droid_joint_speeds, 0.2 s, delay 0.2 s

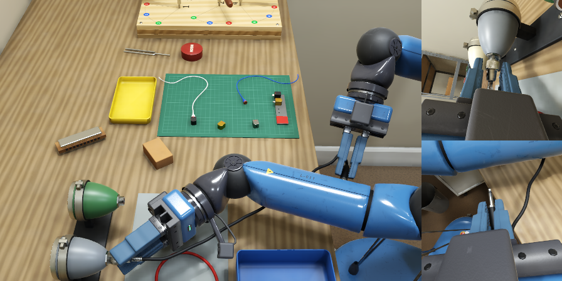R joints -17 -24 139 36 -80 -45, 332 -3 83, 30 70 -64, 92 -40 0, 11. L joints -24 23 65 -83 -60 7, 706 153 73, 79 59 -13, -1 -20 -98, 27. Torso joints 609. Base. Camera 593 554 709, -3 -71 -70, -100 4 0

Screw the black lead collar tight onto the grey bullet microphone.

[0.00, 0.01, -0.01, 0.00, 0.00, 0.00, 1.00, 0.25, -0.13, 0.88, 1.80, -0.05, -0.24, 0.71, 0.000, 0.000, 0.000, 0.00]
